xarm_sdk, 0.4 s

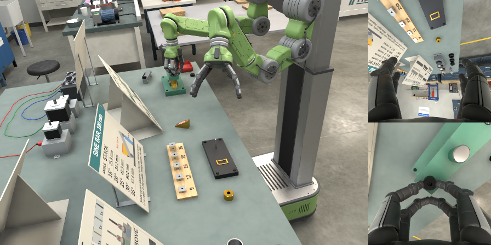R 538 -169 121, 0 0 -100, -80 -60 0, 20, tips 18 -17 145, 18 19 145, -18 4 140, -18 -5 140. L 535 437 285, 30 57 -77, -88 47 0, 126, tips 18 74 147, 18 -74 147, -18 -74 147, -18 74 147. Base. Camera 830 1263 737, -18 -82 -54, -96 26 -8
right.set_servo_cartesian([537.6, -169.3, 120.7, -179.8, 0.2, -53.0])
right.set_gripper_position(132)
right.move_thumb(18.5, -16.9, 145.2)
right.move_index(18.4, 18.7, 145.4)
right.move_middle(-18.4, 3.9, 140.5)
right.move_ring(-18.4, -5.0, 140.2)
left.set_servo_cartesian([534.8, 436.6, 284.6, -179.9, 39.9, -118.0])
left.set_gripper_position(850)
left.move_thumb(18.4, 74.0, 146.6)
left.move_index(18.4, -74.1, 146.5)
left.move_middle(-18.4, -74.1, 146.5)
left.move_ring(-18.4, 74.1, 146.5)
base.move(0.0, 0.0, 0.0)

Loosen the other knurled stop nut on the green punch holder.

right.set_servo_cartesian([530.1, -183.3, 122.2, -179.8, -0.1, -6.5])
right.set_gripper_position(31)
right.move_thumb(18.8, 22.4, 119.6)
right.move_index(20.4, -34.5, 103.4)
right.move_middle(-18.4, -33.7, 108.3)
right.move_ring(-18.4, 32.9, 109.2)
left.set_servo_cartesian([534.5, 436.1, 284.8, -179.9, 40.0, -118.0])
base.move(0.2, -0.1, 0.0)
